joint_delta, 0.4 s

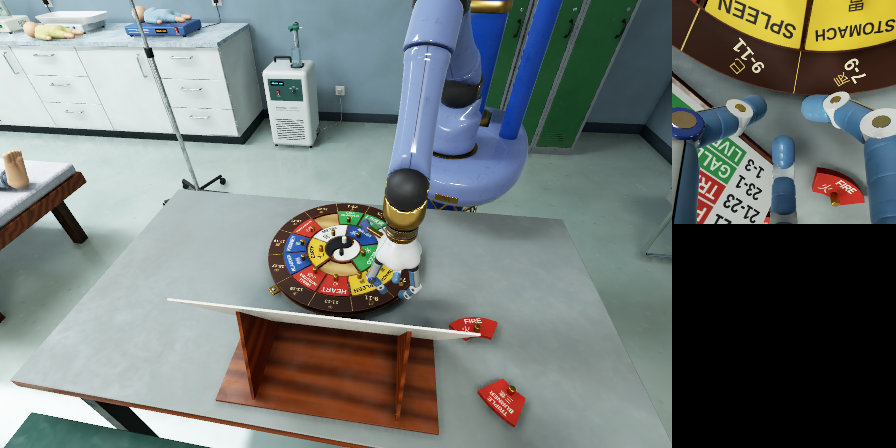R joints 9 42 10 104 -13 34 -117, 531 -9 67, 2 0 -100, -60 80 -2, 30, tips 0 -23 146, 20 12 146, -20 11 146. Torso joints 578. Base. Camera 1010 92 659, -68 -33 -65, -41 91 -3

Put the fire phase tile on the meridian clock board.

R366522499460512527643501t500500500i500500500m500500500
